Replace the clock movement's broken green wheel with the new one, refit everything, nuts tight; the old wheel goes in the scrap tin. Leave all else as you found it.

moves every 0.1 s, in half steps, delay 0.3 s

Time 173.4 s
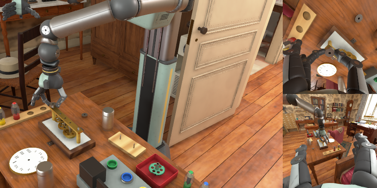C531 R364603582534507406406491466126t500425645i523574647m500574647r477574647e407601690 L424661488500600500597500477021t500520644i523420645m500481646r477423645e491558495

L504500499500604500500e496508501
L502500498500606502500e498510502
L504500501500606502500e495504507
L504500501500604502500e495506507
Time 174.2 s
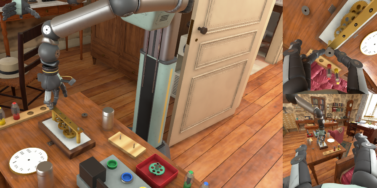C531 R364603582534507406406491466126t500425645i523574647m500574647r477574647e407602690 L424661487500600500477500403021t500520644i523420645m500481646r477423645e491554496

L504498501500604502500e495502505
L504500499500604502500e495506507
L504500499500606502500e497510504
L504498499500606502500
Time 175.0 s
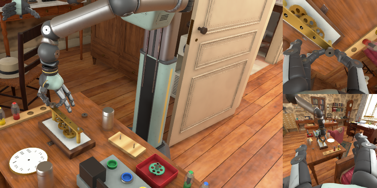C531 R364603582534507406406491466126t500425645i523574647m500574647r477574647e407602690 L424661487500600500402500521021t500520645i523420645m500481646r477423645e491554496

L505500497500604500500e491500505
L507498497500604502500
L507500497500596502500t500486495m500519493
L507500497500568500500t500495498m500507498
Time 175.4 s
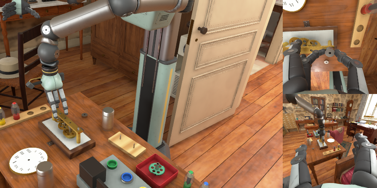C531 R364603582534507406406491466126t500425645i523574647m500574647r477574647e407602690 L423661487500600500446500584021t500520645i523420645m500482646r477423645e490555496

L507498497500532500500t500500499m500499500
Lt500501500
L506500499500502500500m500499500
L504500499t500500499m500499500
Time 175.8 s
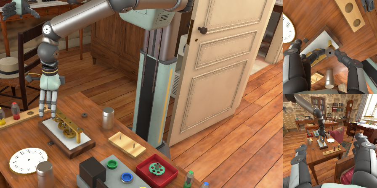C531 R364603582534507406406491466126t500425645i523574647m500574647r477574647e407602690 L423661487500600500503500600023t500522645i523420645m500481646r477423645e489551498

Lt500501500m500497500
Lm500498500
hold
L502498500500494500500
L502498500500456500500
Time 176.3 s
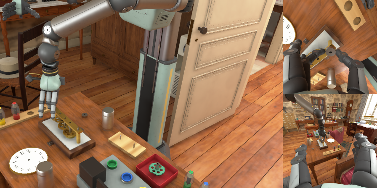C531 R364603582534507406407491466126t500425645i523574647m500574647r477574647e407602690 L424661487500600500504500600027t500524645i523420645m500479646r477423645e489551498

L502498500500414500500t500500499
L504498501500394500500
L504498501498390500500
L502498500498388500500
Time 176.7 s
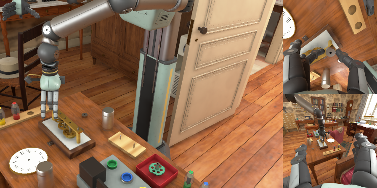C531 R364603582534507406406491466126t500425645i523574647m500574647r477574647e407602690 L424661487500600500481500598028t500525645i523420645m500478646r477423645e490552498

L502498500500392500500t500499500
L504498501502390500500t500500501i500497499r500497499
L504498501500392500500i500487493m500499501r500486493
L504500503500392498500i500483489m500498501r500484491
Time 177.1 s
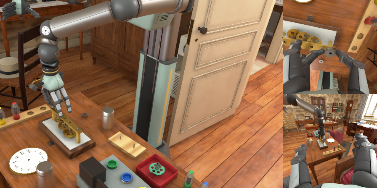C531 R364603582534507406406491466126t500425645i523574647m500574647r477574647e407602690 L424661487500600500415500553029t500525644i523420645m500478646r477423645e492558495

L504500503500392498500t500501500i500486490r500486492e493516507
L502498500500390500500r500490493e493502505
L502498502500390500500r500491493e493502505
L504498503500388500500i500495496r500493494e493500505
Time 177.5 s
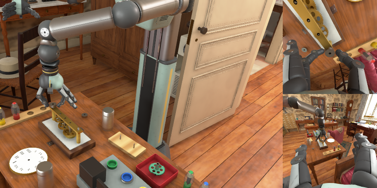C531 R364603582534507406406491466126t500425645i523574647m500574647r477574647e407602690 L424662487500600500404500474030t500525645i523408638m500477647r477410639e493564494

L504500503500390500500e493502505
L504498501500390500500i500495496r500496496e493500505
L504500501502390498500i500495496e495506507
L504498501502390500500r500497498e495502503
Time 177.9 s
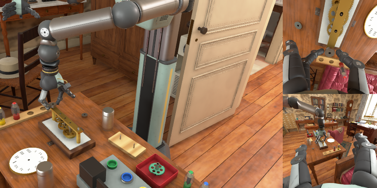C531 R364603582534507406406491466126t500425645i523574647m500574647r477574647e407601690 L424661488500600500454500411031t500526645i523406637m500477647r477401633e493564494

L504498501500390500500e495502503
L504496501500390500500i500496496r500496496e495500503
L506500503500390498500i500496496e495506507
L504498501500390500500r500498498e495504503
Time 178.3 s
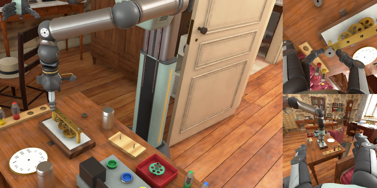C531 R364603582534507406406491466126t500425645i523574647m500574647r477574647e407602690 L424661488500600500534500406031t500526645i523402633m500477647r477400632e493565494

L502500502500392500500e495500507
L504498503502388500500e495500503
L504498501502390500500e496506501
L504498501500390500500e495504503
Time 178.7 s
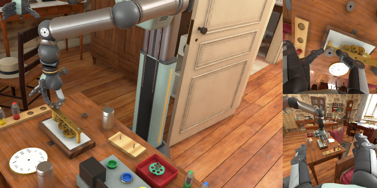C531 R364603582534507406406491466126t500425645i523574647m500574647r477574647e407601690 L424662488500600500596500471031t500526645i523402633m500477647r477397629e493564494

L504498501500390500500e493500503
L504498503500392500500
L504500503500396498500t500498500m500502500e495518507
L502498500500432500500t500495500m500505500
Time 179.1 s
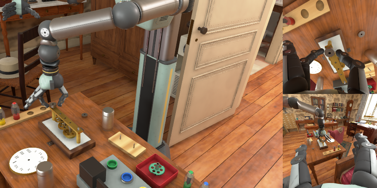C531 R364603582534507406406491466126t500425645i523574647m500574647r477574647e407602690 L424661488500600500591500541031t500526645i523402633m500477647r477397629e493565494

L502498500500468500500
Lt500495500m500501500
L506498501500500500500t500497499i500496497m500507498r500501501
L506498501500508502500t500492497i500499499m500516494r500505504
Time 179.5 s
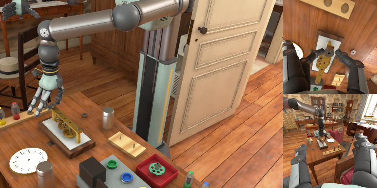C531 R364603582534507406406491466126t500425645i523574647m500574647r477574647e407602690 L424662488500600500549500587026t500523645i523402633m500479647r477397629e493567494

L504498501500520502500t500486494i500502502m500526488r500506505
L504498501500554500500t500485494i500507505m500527488r500506505
L504498501500592500500t500484494m500528488r500506505
L504496501500606500500i500506505r500506505e486476510
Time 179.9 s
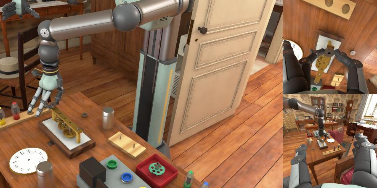C531 R364603582534507406406491466126t500425645i523574647m500574647r477574647e407602690 L424662488500600500552500586022t500520644i523400632m500480647r477400631e494567493

L504498503500612500500i500507504r500507505
L504498501500610502500i500507504m500527488r500507504
L504498501502612502500i500507504r500507504e489472508
L504498501500610500500i500507504r500507504
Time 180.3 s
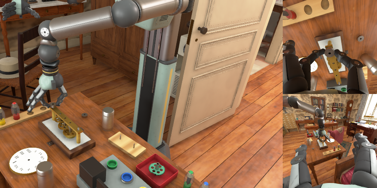C531 R364603582534507406406491466126t500425645i523574647m500574647r477574647e407602690 L424662488500600500593500536021t500520644i523407637m500481646r477406636e493563494

L504498503500608500500i500507504r500507504
L504498503500608502500i500506503r500507504
L504498501500610502500e495496505
L504498501500610502500e497508504
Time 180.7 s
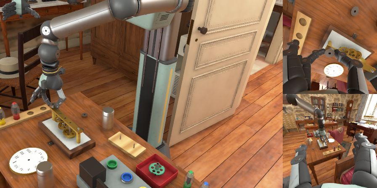C531 R364603582534507406406491466126t500425645i523574647m500574647r477574647e407601690 L424662488500600500585499447021t500520644i523417643m500481646r477416642e491556496

L504498501500610500500i500502501r500502501e493504503
L504498503500610500500e493504505
L504498503500608502500e497504504
L504496501502608502500e500508500
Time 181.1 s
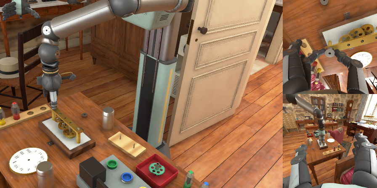C531 R364603582534507406406491466126t500425645i523574647m500574647r477574647e407601690 L424662488500600500529500404021t500520644i523421644m500481646r477420645e491555496

L504496501500610500500e496510501
L504498501500612500500
L502498502500610502500e493500507
L504496503500610502500e498506502
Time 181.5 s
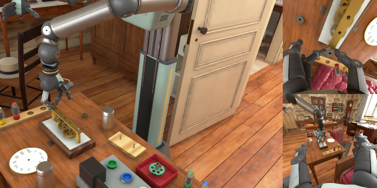C531 R364603582534507406406491466126t500425645i523574647m500574647r477574647e407602690 L424662487500600500450500413021t500520644i523422645m500482646r477421645e491555496

L504498501500608502500e498508502
L504498501500610500500e493506505
L504498501500612500500e491500507
L504496501500610502500t500483493m500525489r500501500e495500507
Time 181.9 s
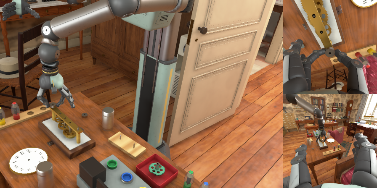C531 R364603582534507406406491466126t500425645i523574647m500574647r477574647e407602690 L424662487500600500403500477021t500520644i523422645m500482646r477421645e491555496

L504496501500610502500e497504504
L504498501500612502500e498506502
L504496501500612502500
L504496501500608500500
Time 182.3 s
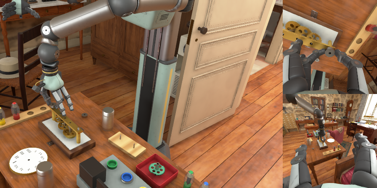C531 R364603582534507406406491466126t500425645i523574647m500574647r477574647e407601690 L424662487500600500417500555021t500520644i523422645m500482646r477422645e490555497

L504496501500602500500t500487495m500520492
L504496499500570500500t500496499m500507498
L504496499502532500500t500501500m500499500
hold
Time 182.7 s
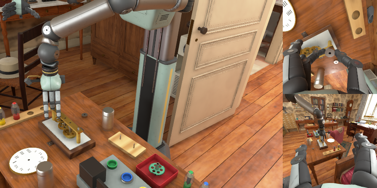C531 R364603582534507406406491466126t500425645i523574647m500574647r477574647e407601690 L423662487500600500484500599021t500520644i523422645m500481646r477422645e489552498

L504498499500502502500t500501500
Lm500500499
L504498501t500502500m500498500
L504498501500500500500m500497500
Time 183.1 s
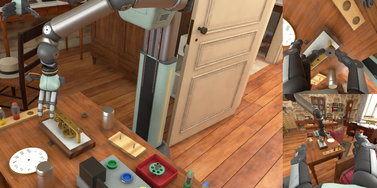C531 R364603582534507406406491466126t500425645i523574647m500574647r477574647e407601690 L423662487500600500507500600025t500522645i523422645m500480647r477422645e488550499

Lt500502499m500498500
L502498500500494500500
L502498500500454500500t500501500i500492496m500499500r500492496
L502498502500414500500i500486492r500486492
L504500501500396498500i500484491r500486492
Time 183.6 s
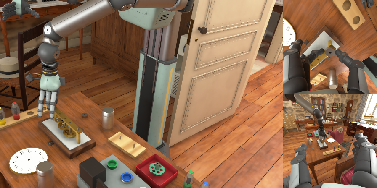C531 R364603582534507406406491466126t500425645i523574647m500574647r477574647e407601690 L424662487500600500507500600029t500524645i523422645m500477646r477422645e489550499

L504500499500390498500i500487491m500499500r500487491
L504500501500390500500i500488491r500489492
L504498501500392500500i500495495r500491494
L502496500500388500500i500496497r500493495
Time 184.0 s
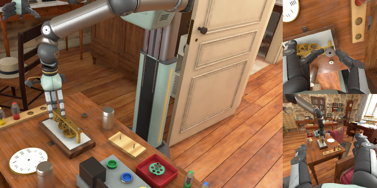C531 R364603582534507406406491466126t500425645i523574647m500574647r477574647e407601690 L424662487500600500447500585030t500525645i523408637m500477646r477409638e490554497

L502498500500390498500i500496497r500496497
L504500501500392498500
L504498501498390500500i500496496
L504498501500388500500i500497497e498516500
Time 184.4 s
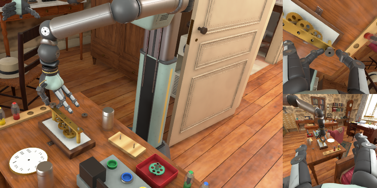C531 R364603582534507406406491466126t500425645i523574647m500574647r477574647e407601690 L424662488500600500402500518031t500525645i523403634m500476646r477398630e492560495

L504498501500392500500e493500505
L502498500500392500500
L504498503500392498500e493502509
L506500501502390498500e493498505
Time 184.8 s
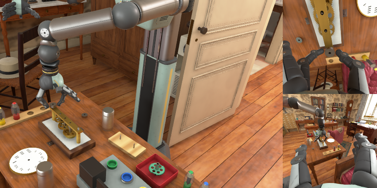C531 R364603582534507406406491466126t500425645i523574647m500574647r477574647e407602690 L424662487500600500426500432031t500525645i523398630m500476646r477397629e493565494

L502496500500390500500e495498505
L504498501500388500500e495504503
L504500503500390500500e493500505
L504500501500390500500e495506503
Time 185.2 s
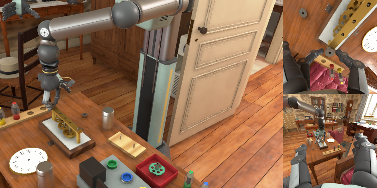C531 R364603582534507406406491466126t500425645i523574647m500574647r477574647e407602690 L424662488500600500488500401031t500525645i523398629m500476646r477397629e493565494

L504496501500390500500e495502503
L506498501502390498500e495502505
L504498501502392500500e493502503
L504500503500392500500e495506503
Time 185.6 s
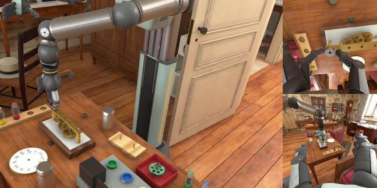C531 R364603582534507406406491466126t500425645i523574647m500574647r477574647e407602690 L424662488500600500565500424031t500525645i523398629m500476646r477397629e493565494

L504498503500392500500e493500503
L504498503500392500500e493504503
L502496500500388500500e495502505
L504500501500388500500
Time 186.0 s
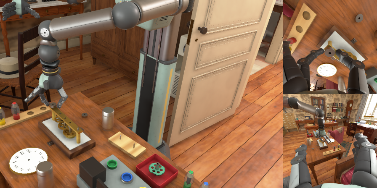C531 R364603582534507406406491466126t500425645i523574647m500574647r477574647e407602690 L424662488500600500600500505031t500525645i523398629m500476646r477397629e493565494

L504498501500398500500t500499500m500501500
L506500501502428500500t500496500m500504500
L504498499500466500500
Lt500496500m500504500
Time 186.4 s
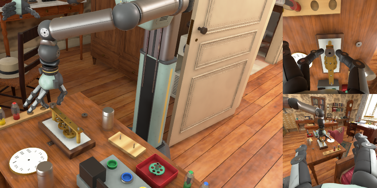C531 R364603582534507406406491466126t500425645i523574647m500574647r477574647e407602690 L424662488500600500572500569031t500525645i523398629m500476646r477397629e493566494

L502498502500502500500t500499500m500502500
L504498503500508500500t500494498i500503502m500510496r500502501
L504498501500520500500t500488496i500506505m500520492r500505504e491490507
L504498501500556500500t500484493i500506505m500526488r500506505
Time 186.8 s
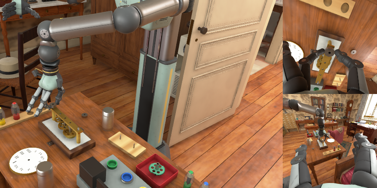C531 R364603582534507406406491466126t500425645i523574647m500574647r477574647e407602690 L424662488500600500553500584025t500522645i523398629m500479647r477397629e494568494

L504498501500590502500t500485494i500506505m500525489r500506505
L504498503500606502500t500484494i500506505m500526489r500506505
L504496501500608500500i500507505r500506505e490474511
L504498501500610500500i500507504r500507505
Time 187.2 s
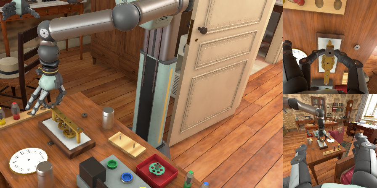C531 R364603582534507406406491466126t500425645i523574647m500574647r477574647e407601690 L424662488500600500576500565021t500520644i523403634m500481646r477402633e493566494

L504498503500608500500i500507504r500507504
L504496503502608500500i500507504r500504502
L504498503502608500500i500507504r500504502e484472514
L504498503500610502500i500507504r500506503
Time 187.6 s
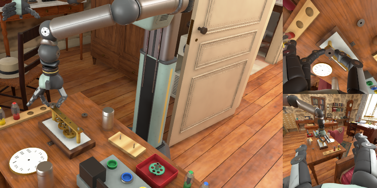C531 R364603582534507406406491466126t500425645i523574647m500574647r477574647e407602690 L424662488500600499598500479021t500520644i523412640m500481646r477411640e492560495

L504498503500610502500i500506503r500507504e493492505
L504498501500606502500e498506502
L504498501500610502500i500503501m500524490r500504502e497506504
L504498501500608500500e493506503
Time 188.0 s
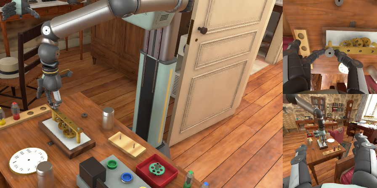C531 R364603582534507406406491466126t500425645i523574647m500574647r477574647e407601690 L424662488500600500561500420021t500520644i523419643m500481646r477416642e491555496

L504498503500610500500
L504498503500610502500e495500505
L504498501500610502500t500483493r500502500e497508504
L504498501500610500500e493508503
